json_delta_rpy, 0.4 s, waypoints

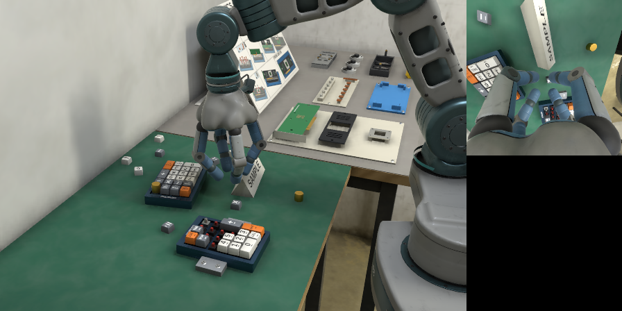R 412 -198 68, -9 4 -100, -31 95 7, 32, tips 0 -26 157, 25 0 157, 0 25 157, -25 0 157. Base. Camera 405 638 530, 0 -89 -46, -100 -1 1

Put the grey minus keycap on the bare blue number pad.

{"arm": {"position": {"x": 24.4, "y": -99.7, "z": -1.0}, "rotation": {"roll": -2.7, "pitch": -2.5, "yaw": -35.0}, "thumb": {"thumb_x": 0.0, "thumb_y": -0.1, "thumb_z": -0.2}, "index": {"index_x": 0.1, "index_y": 0.0, "index_z": -0.2}, "middle": {"middle_x": 0.0, "middle_y": 0.3, "middle_z": -0.6}, "ring": {"ring_x": -0.4, "ring_y": 0.0, "ring_z": 0.2}}}
